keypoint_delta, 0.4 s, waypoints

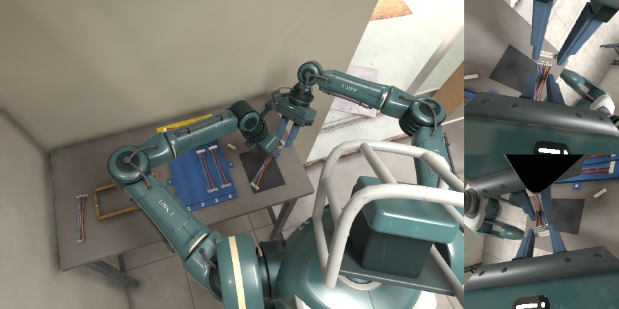R 159 879 507, -27 78 -56, -62 30 73, 29. L 125 894 476, 44 90 -1, 61 -31 -73, 21. Base. Camera 1812, 1 89 46, 100 -1 0

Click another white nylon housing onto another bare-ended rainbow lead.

R483505508503500506537484460 L500500500487506515512493484 B500500500
